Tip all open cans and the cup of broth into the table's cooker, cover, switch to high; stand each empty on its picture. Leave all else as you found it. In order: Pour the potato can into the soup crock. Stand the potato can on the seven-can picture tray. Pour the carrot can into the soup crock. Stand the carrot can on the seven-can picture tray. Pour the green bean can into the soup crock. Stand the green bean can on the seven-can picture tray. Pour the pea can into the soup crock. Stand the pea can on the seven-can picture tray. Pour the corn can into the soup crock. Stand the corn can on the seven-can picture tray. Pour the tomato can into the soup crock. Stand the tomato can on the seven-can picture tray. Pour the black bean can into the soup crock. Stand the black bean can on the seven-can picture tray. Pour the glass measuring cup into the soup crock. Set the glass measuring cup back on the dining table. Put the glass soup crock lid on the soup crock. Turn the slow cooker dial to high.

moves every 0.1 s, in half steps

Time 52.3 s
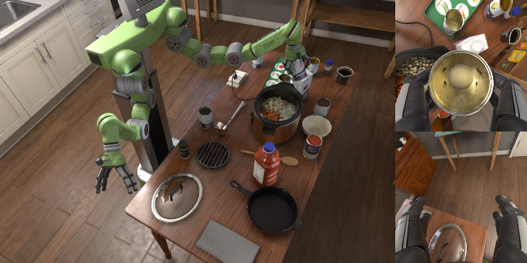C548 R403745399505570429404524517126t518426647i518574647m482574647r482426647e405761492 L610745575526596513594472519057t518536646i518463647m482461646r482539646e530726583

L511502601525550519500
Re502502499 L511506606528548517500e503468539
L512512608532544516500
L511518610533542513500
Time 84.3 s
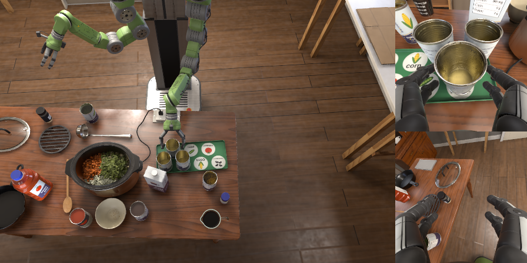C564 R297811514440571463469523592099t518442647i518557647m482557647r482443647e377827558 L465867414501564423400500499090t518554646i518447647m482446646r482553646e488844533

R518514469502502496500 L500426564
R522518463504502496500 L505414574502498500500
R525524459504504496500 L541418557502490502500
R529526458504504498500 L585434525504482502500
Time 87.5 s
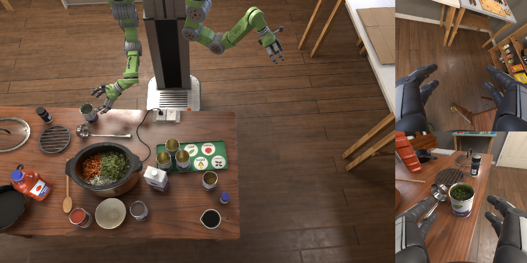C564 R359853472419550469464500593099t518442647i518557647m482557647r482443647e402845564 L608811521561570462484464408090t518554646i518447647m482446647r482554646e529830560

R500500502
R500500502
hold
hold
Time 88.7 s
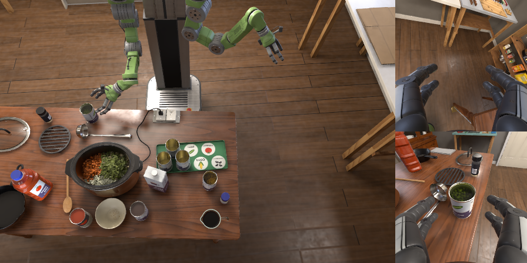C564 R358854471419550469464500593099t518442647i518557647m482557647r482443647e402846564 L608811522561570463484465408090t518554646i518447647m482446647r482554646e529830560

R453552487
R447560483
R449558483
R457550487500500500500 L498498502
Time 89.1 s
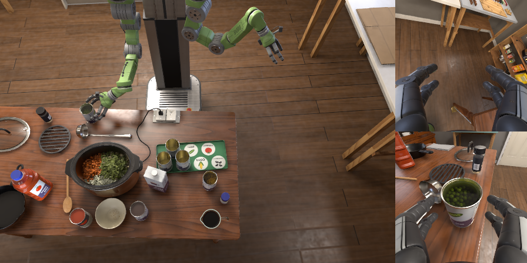C564 R347867467419550470465500594099t518442647i518557647m482557647r482443647e401848562 L608811521561570463484465408090t518554646i518447647m482446647r482554646e529830560

R469538490
R476528493
R482520497
R486514497498500500500
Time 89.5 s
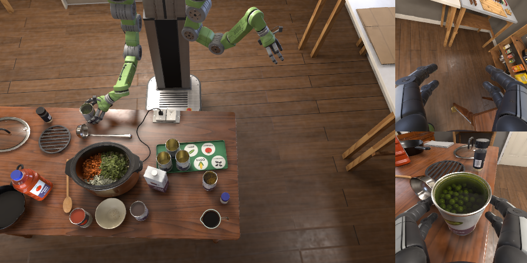C564 R342873466419550470465500594099t518442647i518557647m482557647r482443647e401849561 L608811521561570463484465408090t518554646i518447647m482446647r482554646e529830560

hold
hold
hold
Rt500507500i500495500m500495500r500505500
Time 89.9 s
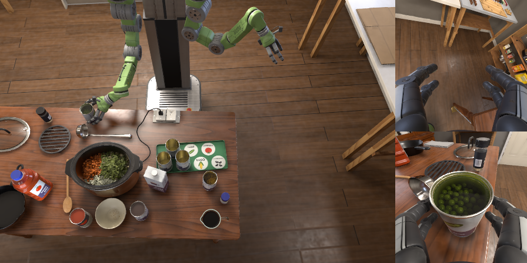C564 R341873465419550470465500594099t518443647i518557647m482557647r482443647e400850561 L608811521561570463484465408090t518554646i518447647m482446647r482554646e529830560

hold
Ri500495500m500495500r500505500
Rt500501500i500495500m500495500r500505500
Ri500495500m500495500r500505500
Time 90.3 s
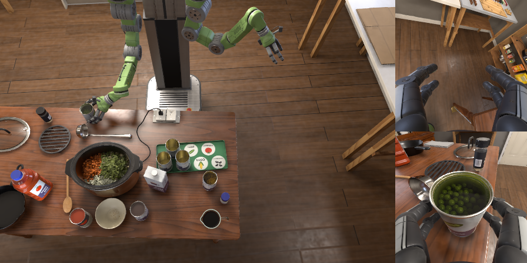C564 R342873465419550470465500594086t518449647i518551647m482551647r482449647e400850561 L608811521561570463484465408090t518554646i518447647m482446647r482554646e529830560

Rt500501500i500495500m500495500r500505500
Rt500503500i500495500m500495500r500505500
Rt500504500i500495500m500495500r500505500
Rt500504500i500495500m500495500r500505500
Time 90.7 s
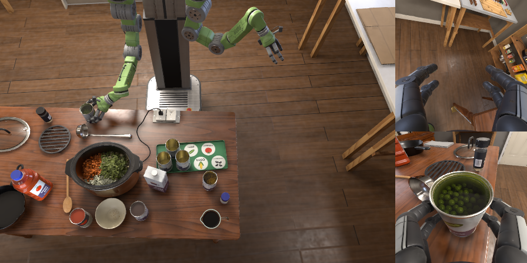C564 R342873465419550470465500594077t518452647i518545646m482545646r482455646e400850561 L608811521561570463484465408090t518554646i518447647m482446647r482554646e529830560

Rt500503500i500495500m500495500r500505500
Rt500503500i500495500m500495500r500505500
Rt500503500i500495500m500500501r500505500
Rt500504500i500495500m500501500r500501500
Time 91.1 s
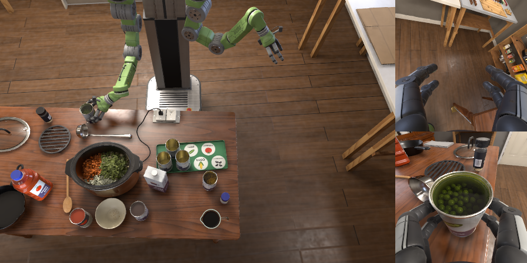C564 R341873465419550470465500594069t518456647i518541647m482544647r482459647e400850561 L608811521561570463484465408090t518554646i518447647m482446647r482554646e529830560

Rt500505500i500501500r500499500
Rt500505500i500501500r500499500
Rt500505500r500501500
Rt500505500r500501500
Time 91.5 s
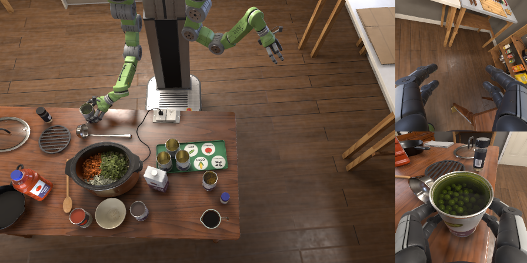C564 R342873465419550470465500594065t518461647i518542647m482545647r482458647e400850561 L608811521561570463484465408090t518554646i518447647m482446647r482554646e529830560

Rt500503500i500493500m500494500r500506500
Rt500509498i500483498m500484498r500516498
Rt500516497i500474495m500474496r500524496
R500492502t500516497i500475495m500475496r500524495
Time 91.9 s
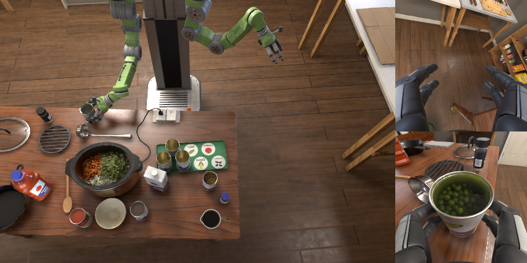C564 R341873465419550470465500594060t518463646i518539646m482542646r482460646e400850561 L608811521561570463484465408090t518554646i518447647m482446647r482554646e529830560

R500482502
R502458504500498500500r500524495
R503430510500494500500t500518496i500474494m500473495r500526494
R506406504500488500500
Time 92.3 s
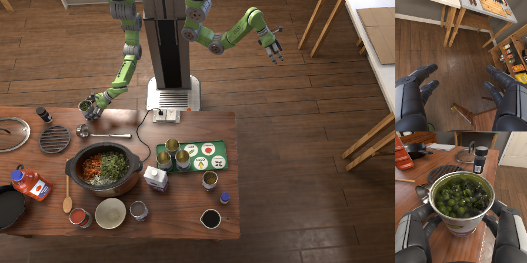C564 R342864466420550467462500593059t518464646i518539646m482542646r482461646e400848561 L608811521561570463484465408090t518554646i518447647m482446647r482554646e529830560

R507392488500482500500
R502392464498476500500
R496404440498472500500
R489418423500470502500
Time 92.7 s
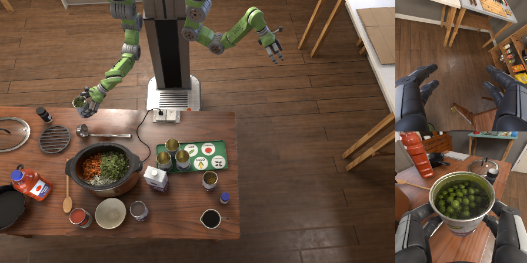C564 R342844457427550454447500585059t518464646i518539646m482542646r482461646e399844557 L608811522561570463484465408090t518554646i518447647m482446647r482554646e529830560

R485428413500468502500
R484436411500466500500
R482438409498464500500
R480440407498464500500
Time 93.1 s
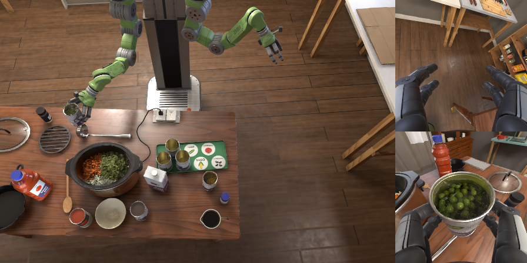C564 R339833440438551440431499572059t518464646i518539646m482542646r482461646e395839543 L608811521561570463484465408090t518554646i518447647m482446647r482554646e529830560

R478440404498466500500
R478442406498470500500
R478444408498472500500
R481450421498478498500
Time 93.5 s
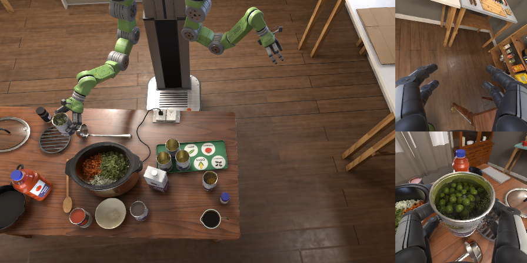C564 R335822419452550428417499555059t518464646i518539646m482542646r482461646e387829527 L608811521561570463484465408090t518554646i518447647m482446647r482554646e529830560

R484456437498484498500
R490470461498490500500
R495484484
hold
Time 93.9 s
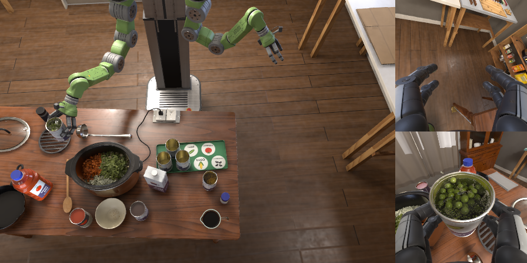C564 R332816409458550425413500549059t518464646i518539646m482542646r482461646e383823520 L608811521561570463484465408090t518554646i518447647m482446647r482554646e529830560

R502496504
hold
hold
B504506500
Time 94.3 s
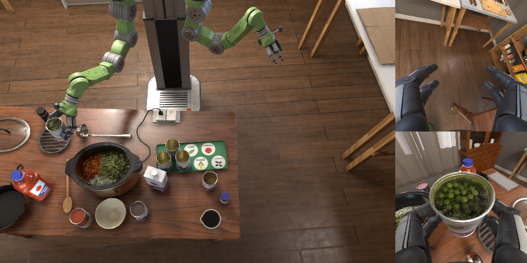C564 R332816410458550424413500549059t518464646i518539646m482542646r482461646e383823520 L608811521561570463484465408090t518554646i518447647m482446647r482554646e529830560

B510516500
B518528500
B525538501
B531548501
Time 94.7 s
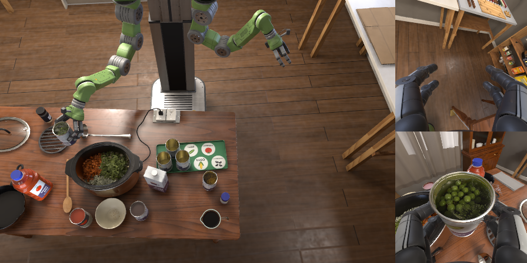C564 R344816402458550424413500548059t518464646i518539646m482542646r482461646e393823513 L619810514561570463484465408090t518554646i518447647m482446647r482554646e539830554

B534553501
B536555500
B536555501
B533552501
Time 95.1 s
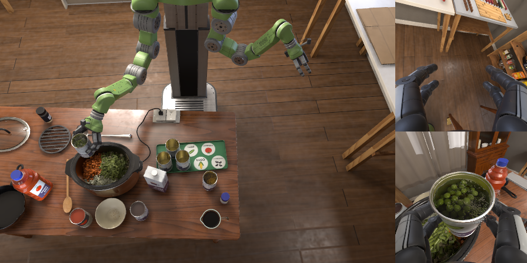C564 R368816387458550424413500548059t518464646i518539646m482542646r482461646e415823499 L643811500561570463485465407090t518554646i518447647m482446647r482554646e561830540

B529545501
B524537500
B518527500
B510515500
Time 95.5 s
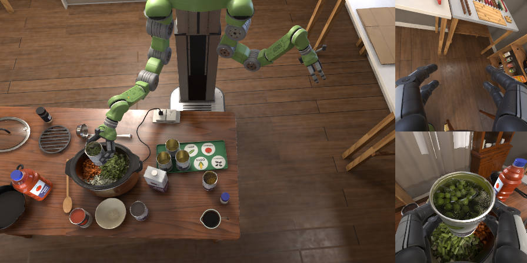C564 R384816378458550424413500548059t518464646i518539646m482542646r482461646e431823489 L658811491561571464485465407090t518554646i518447647m482446647r482554646e578830530

hold
hold
hold
hold
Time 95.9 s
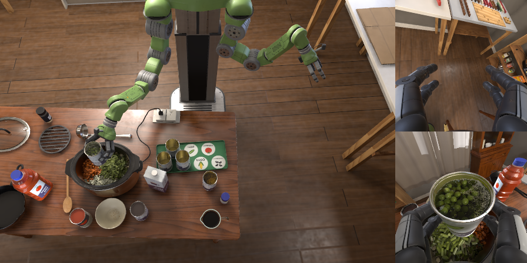C564 R382816379458550424413500548059t518464646i518539646m482542646r482461646e432823488 L657810491561570463485465408090t518554646i518447647m482446647r482554646e579830529

hold
hold
hold
hold
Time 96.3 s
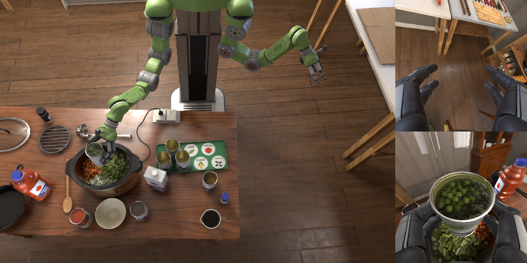C564 R383816378458550424412500548059t518464646i518539646m482542646r482461646e433823488 L658811491561570464485465407090t518554646i518447647m482446647r482554646e579830529

hold
hold
hold
hold
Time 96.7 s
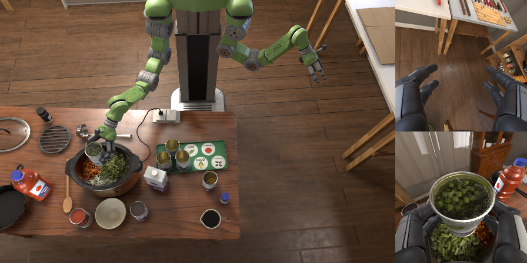C564 R383816378458550424412500548059t518464646i518539646m482542646r482461646e432823488 L657811491561570463485465408090t518554646i518447647m482446647r482554646e579830529

hold
R498510504
R494526506500502498500
R498534504503506490500
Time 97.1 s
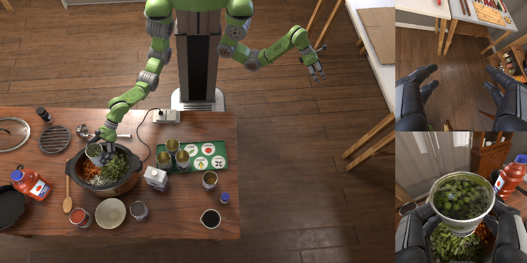C564 R382820378458551425413501549059t518464646i518539646m482542646r482461646e433824489 L658811491561570463485465408090t518554646i518447647m482446647r482554646e579830529

R504524502505512478500
R518510499508520464500
R526496496509526456500
R533488490507532454500
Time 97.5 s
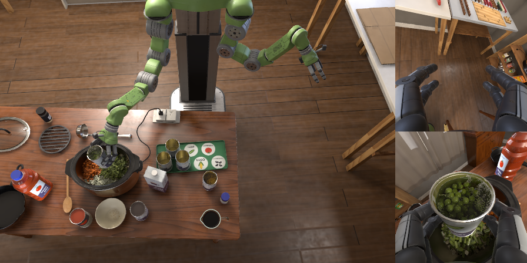C564 R385823377462562432421517560059t518464646i518539646m482542646r482461646e432820485 L657811491561570463485465408090t518554646i518447647m482446647r482554646e579830529

R531488488505534454500
R527492484501534458500
R521492479498536462500
R519494477496536464500
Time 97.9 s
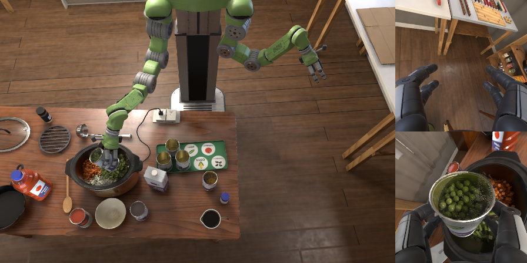C564 R390823374467574442447536577059t518464646i518539646m482542646r482461646e432811476 L658811491561570463485465408090t518554646i518447647m482446647r482554646e579830529

R518492475494536468500
R512496475494534472500
R508496474492532473500
R504496474490532475500
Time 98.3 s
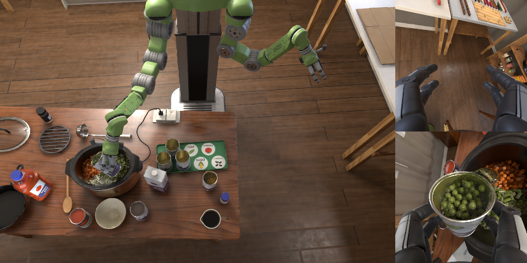C564 R393823367470579446480550584059t519464646i518539646m482542646r482461646e432804470 L658811491561570463485465408090t518554646i518447647m482446647r482554646e579830529

R502496474490534475500
R500496474487534477500
R498496474485534477500
R496498474483534479500
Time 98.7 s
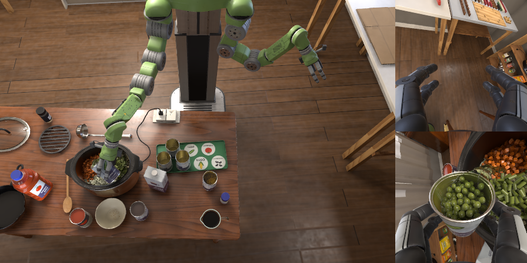C564 R393823361470579447510558581059t519464646i518539646m482543646r482461646e431799465 L658811491561570463485465408090t518554646i518447647m482446647r482554646e579830529

R492498473481532479500
R490500475481532479500
R485500477479532481500
R483502479477532481500
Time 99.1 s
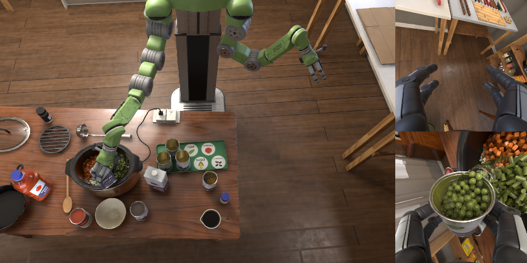C564 R390824355468576443536565567059t519464646i518539646m482543646r482461646e430796462 L658811491561570463485465408090t518554646i518447647m482446647r482554646e579830529

R481504481475530482500
R481502485473530482500
R481502489473528482500
R479502491471526484500
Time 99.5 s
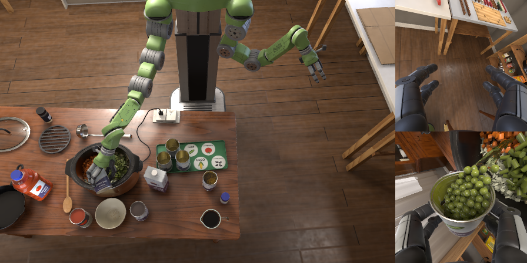C564 R386825351465569437557569545059t519464646i518539646m482543646r482461646e429799462 L658811491561570463485465408090t518554646i518447647m482446647r482554646e579830529

R478502495469526484500
R478498499467524486500
R478496503465522486500
R479494509463520488500
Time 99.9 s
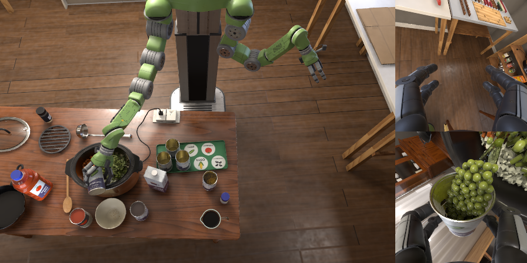C564 R382825349460559430568570520059t519464646i518539646m482543646r482461646e429807465 L658811491561570463485465408090t518554646i518447647m482446647r482554646e579830529

R481492513461518488500
R483490517459516489500
R483490519457514489500
R485492523457512489500
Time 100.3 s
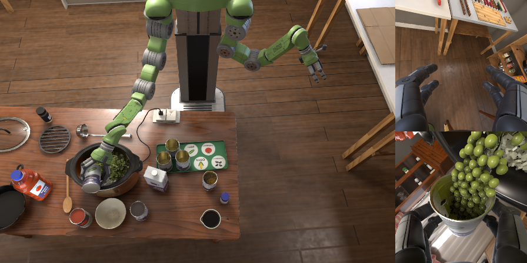C564 R377823352455538419575565489059t519464646i518539646m482543646r482461646e429820472 L658811491561570463485465408090t518554646i518447647m482446647r482554646e579830529

R487494523456510491500
R493498522460508494500
R495502520468506494500
R497500512480502497500
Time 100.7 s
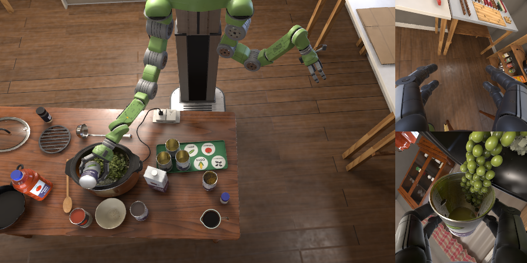C564 R376822356452519414577556469059t519464646i518539646m482542646r482461646e430830480 L658811491561570463485465408090t518554646i518447647m482446647r482554646e579830529

hold
hold
hold
hold
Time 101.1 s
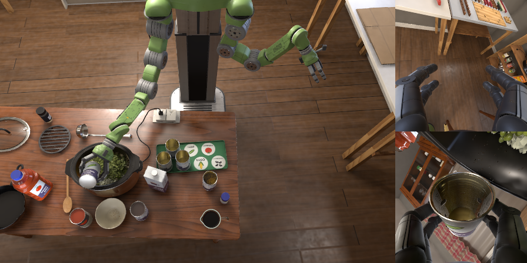C564 R376822356452518414577555468059t519464646i518539646m482542646r482461646e431831480 L658811491561570463485465408090t518554646i518447647m482446647r482554646e579830529

hold
hold
R502498494516498503500
R507500484536496508500
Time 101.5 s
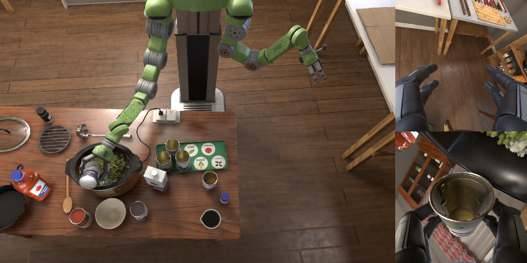C564 R376822355453523415576559473059t519464646i518539646m482542646r482461646e430830480 L658811491561570463485465408090t518554646i518447647m482446647r482554646e579830529

R514498475553490511500
R522504473563482514500
R529504478569474518500
R535506486571468522500
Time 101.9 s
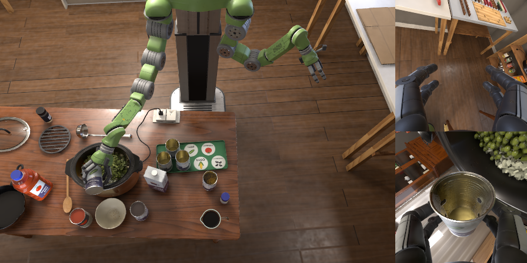C564 R381825350459554426569571513059t519464646i518539646m482542646r482461646e429814469 L658811491561570463485465408090t518554646i518447647m482446647r482554646e579830529

R538498502565462526500
R539492516560456530500
R538488530554450531500
R536484538548446535500
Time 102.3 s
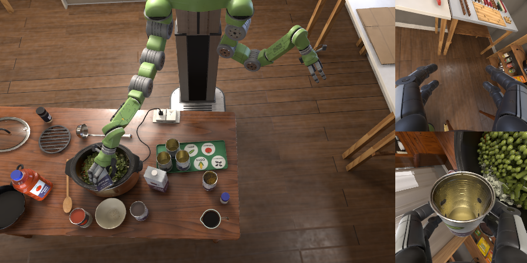C564 R389824354467573441542568560059t519464646i518539646m482542646r482461646e430799463 L658811491561570463485465408090t518554646i518447647m482446647r482554646e579830529

R529490548542442537500
R529488556536442536500
R542476567526458530500
R563462576518474525500
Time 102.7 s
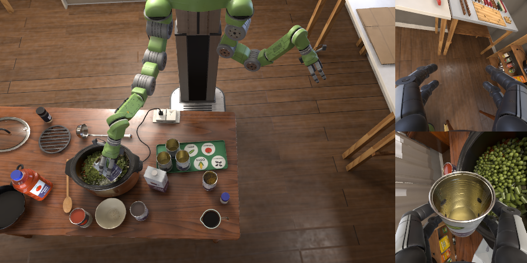C564 R395822363469578446505558582059t519464646i518539646m482542646r482461646e433801467 L658811491561570463485465407090t518554646i518447647m482446647r482554646e579830529

R585468579516484525500
R601482576516486527500
R610498571518488529500
R610506567518486531500
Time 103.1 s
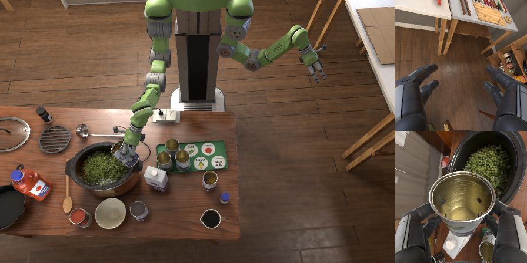C564 R418818380458577452483546587059t519464646i518539646m482542646r482461646e445809475 L658811491561570464485465407090t518554646i518447647m482446647r482554646e579830529

R608512565518484533500
R606516565516484535500
R606518563516484537500
R608522561514484539500
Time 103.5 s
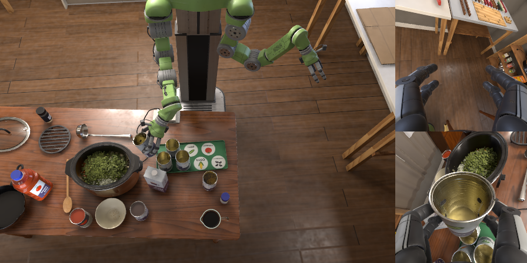C564 R440821393446570454463529588059t519464646i518539646m482542646r482461646e459816485 L658811491561570464485465407090t518554646i518447647m482446647r482554646e579830529

R609526559512482539500
R609532557512482537500
R609534557510484535500
R611538555508484533500
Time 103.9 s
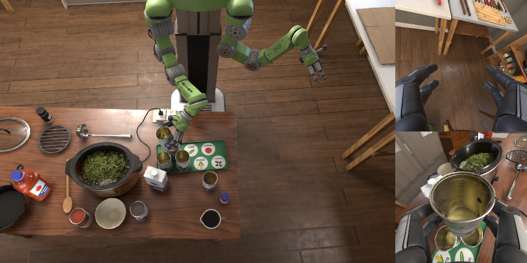C564 R460826402437560452448513584059t519464646i518539646m482542646r482461646e470821496 L658811491561570464485465407090t518554646i518447647m482446647r482554646e579830529

R609546551506484530500
R607556547504484526500
R600568536501486516500
R591584526500488506500
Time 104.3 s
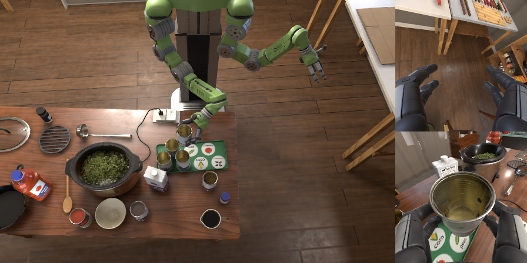C564 R482837411432550446438500578059t519464646i518539646m482542646r482461646e478826503 L658811491561570463485465408090t518554646i518447647m482446647r482554646e579830529

R558600510500492502500
R526610498500494500500
R504604496
R498586500
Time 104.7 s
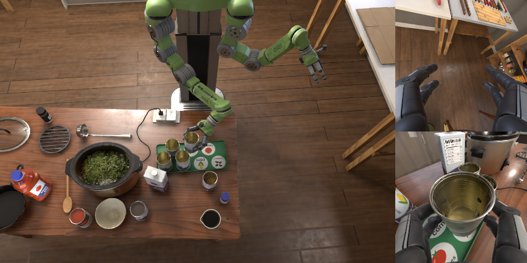C564 R490860411434549444435499576059t519464646i518539646m482542646r482461646e481832505 L658811491561570463485465408090t518554646i518447647m482446647r482554646e579830529

R496564502
R498548502
R498534502
R498526502
